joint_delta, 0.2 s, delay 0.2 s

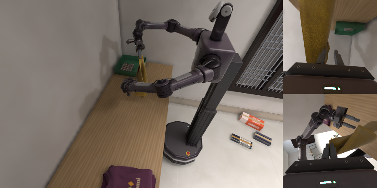R joints 95 28 -86 64 -75 52 -62, 554 -17 526, -28 77 -58, 20 -54 -82, 3. L joints 75 32 -105 60 -14 57 54, 594 31 331, -8 -94 -34, 100 -8 0, 28. Torso joints 936. Base. Camera 338 999 1145, 14 -70 -70, -98 -21 2

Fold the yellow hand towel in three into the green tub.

R500500500500500500499497 L490476506488502486501500 B500500500
